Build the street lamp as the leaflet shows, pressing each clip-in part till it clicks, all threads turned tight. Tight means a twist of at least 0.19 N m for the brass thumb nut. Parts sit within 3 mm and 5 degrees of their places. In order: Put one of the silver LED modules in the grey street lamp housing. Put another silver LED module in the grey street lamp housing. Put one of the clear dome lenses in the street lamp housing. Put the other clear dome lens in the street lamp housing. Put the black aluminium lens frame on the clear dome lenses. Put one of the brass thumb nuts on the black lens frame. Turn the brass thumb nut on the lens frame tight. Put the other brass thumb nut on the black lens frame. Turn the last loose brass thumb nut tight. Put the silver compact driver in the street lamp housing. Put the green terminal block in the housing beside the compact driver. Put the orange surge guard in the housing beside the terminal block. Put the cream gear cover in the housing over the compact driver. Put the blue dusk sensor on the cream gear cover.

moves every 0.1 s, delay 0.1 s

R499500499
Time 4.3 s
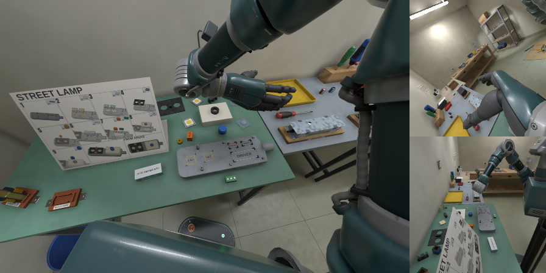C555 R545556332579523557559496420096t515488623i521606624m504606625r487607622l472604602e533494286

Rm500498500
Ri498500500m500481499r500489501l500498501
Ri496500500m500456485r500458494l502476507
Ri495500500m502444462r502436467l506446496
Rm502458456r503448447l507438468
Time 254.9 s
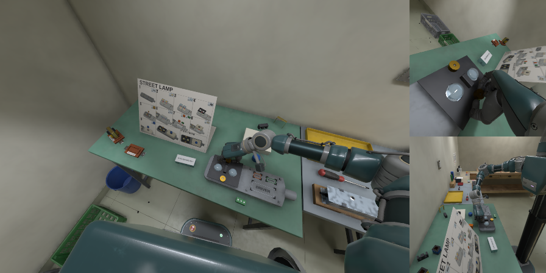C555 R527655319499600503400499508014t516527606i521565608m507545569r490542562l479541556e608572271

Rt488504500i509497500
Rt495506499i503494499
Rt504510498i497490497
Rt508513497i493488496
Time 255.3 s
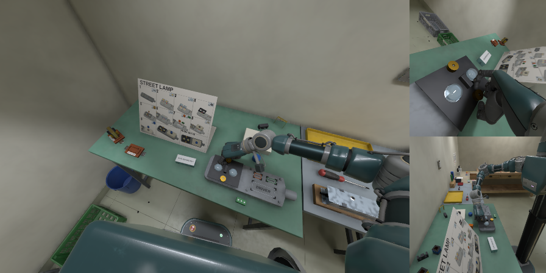C555 R527654319499600504400498509007t503532606i530562608m507545569r490542562l479541556e609572271

Rt509508498
hold
Rt510507496i494491494
Rt509508496i493491494
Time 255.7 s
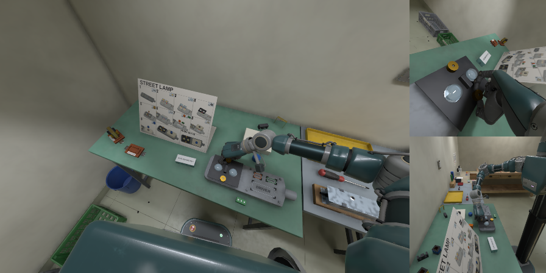C555 R527654319499600504400498509005t507533607i529561609m507545569r490542562l479541556e609572271

Rt509508496
Rt509509495i494489494
Rt509509494i496488493
Ri497488494
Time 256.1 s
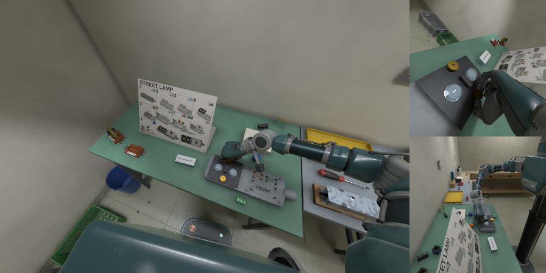C555 R527654319499600504400498509008t514531607i522564610m507545569r490542562l479541556e609572271

Rt506510495
Rt502498500i498500499
Rt502497500i498503499
Rt501496500i498504499
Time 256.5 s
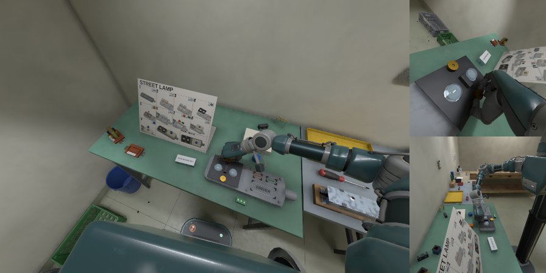C555 R527654319499600504400498509011t518529607i518564609m507545569r490542562l479541556e609572271

Rt498498500i501503500
Rt492500500i507501500
Rt487502500i512497500
Rt487503500i512495500
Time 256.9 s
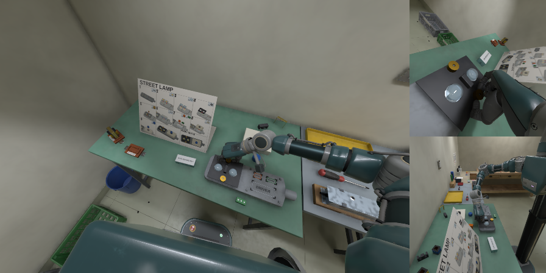C555 R527654319499600504400498509015t513527607i522568608m507545569r490542562l479541556e609572271

Rt493505500i506494500
Rt501508498i499492498
Rt507512497i494489496
Rt508512496i493489495
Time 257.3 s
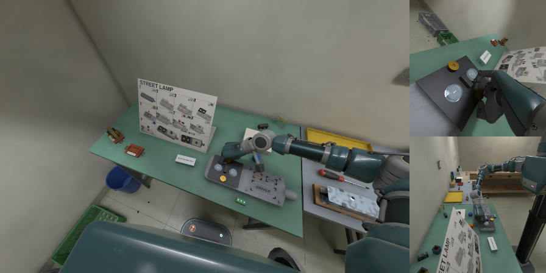C555 R527654319499600504400498509005t505533606i529560608m507545569r490542562l479541556e609572271

Rt508508498i494491496
Rt509507497
Rt509507496i494491494
Rt510508496
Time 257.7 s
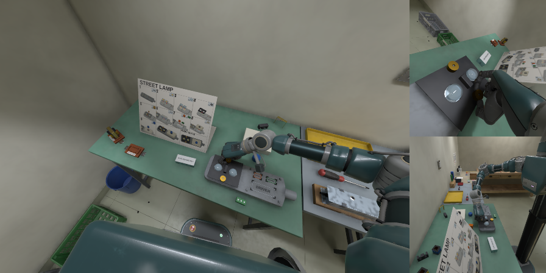C555 R527654319499600504400498509005t507533607i528561609m507545569r490542562l479541556e609572271

Rt510508495i494490494
Rt509509495i494489494
Rt508509495
Rt507510495i497488494
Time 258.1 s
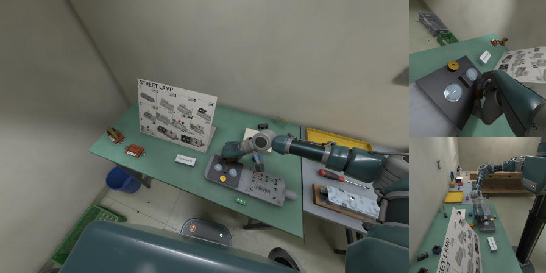C555 R527654319499600504400498509009t515531607i521564610m507545569r490542562l479541556e609572271

Ri500488494
Rt502498499i499502499
Rt501497499i499504499
Rt499497499i500504499
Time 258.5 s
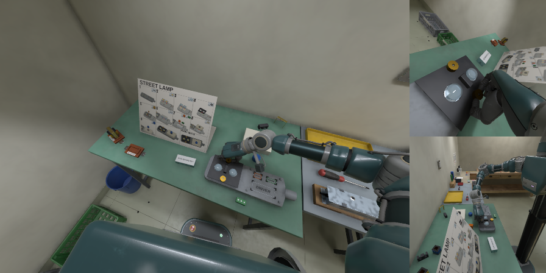C555 R527654319499600504400498509011t518529607i517565609m507545569r490542562l479541556e609572271

Rt494498500i505502500
Rt488500500i510499500
Rt486503500i513496500
Rt490504500i509495500
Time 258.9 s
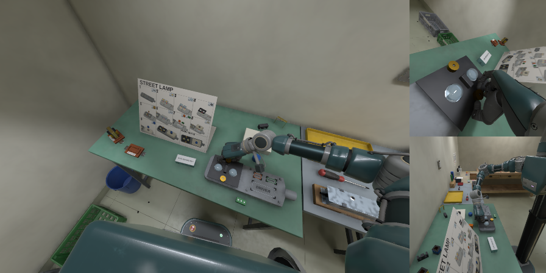C555 R527654319499600504400498509014t510527606i524567608m507545569r490542562l479541556e609572271

Rt498507500i502492499
Rt505511498i495489497
Rt508513497i493488495
Rt509508498i494491496
